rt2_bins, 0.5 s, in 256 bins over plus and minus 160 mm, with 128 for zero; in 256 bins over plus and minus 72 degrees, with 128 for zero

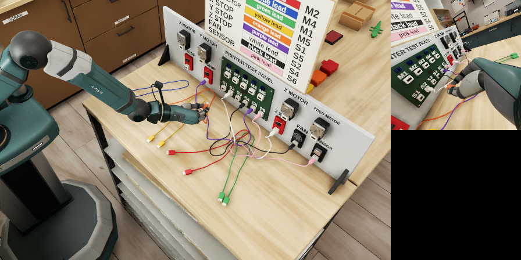R 446 598 100, -6 92 -39, 100 6 -1, 1, tips 15 35 125, 16 56 126, 7 45 63. Base. Camera 1011 10 1009, -45 43 -78, 70 71 -1

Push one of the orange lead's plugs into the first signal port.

0 146 128 129 128 128 126 255 127 123 130 127 133 130 128 128 128 128 128 128
